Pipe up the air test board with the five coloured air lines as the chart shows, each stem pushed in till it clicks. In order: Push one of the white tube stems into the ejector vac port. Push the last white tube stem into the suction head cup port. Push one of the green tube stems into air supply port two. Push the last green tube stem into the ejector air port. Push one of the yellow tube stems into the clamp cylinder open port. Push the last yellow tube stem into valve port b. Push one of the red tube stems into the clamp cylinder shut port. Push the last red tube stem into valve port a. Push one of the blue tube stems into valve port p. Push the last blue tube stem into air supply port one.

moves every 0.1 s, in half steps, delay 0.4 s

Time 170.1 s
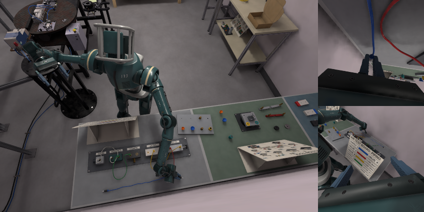C561 R354688391556558441449468420110e309715467 L543799271567572484520504598012e520724344

L542460511469466532500
L542464511469468532500
L539464510469468532500
L539462510469466532500
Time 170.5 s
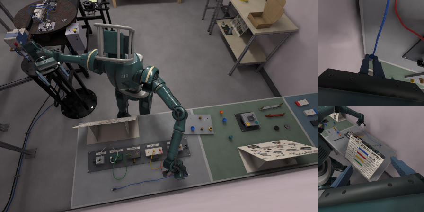C561 R354688391556558441449468420110e309715467 L553782275554582482492526596012e540712354

L541462509467466532500
L537464510467468532500
L519472510469468530500
L495482509473468525500
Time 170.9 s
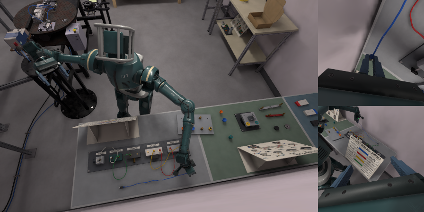C561 R354688391556558441449468420110e309715467 L561775277540588475465540585012e549710362

L466500504482476516500
L442516502489484507500
L416530507491488505500
L397534514489488505500
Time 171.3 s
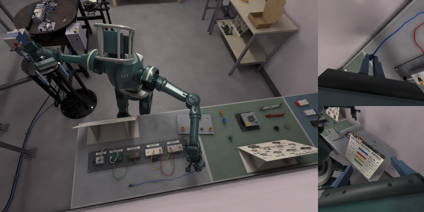C561 R354688391556558441449468420110e309715467 L567768279528588463436546562012e558711373

L388534521485486510500
L384530527481486514500e497500492
Re498502498 L381528533480486518500e497500492
L382522539478486523500e495502492
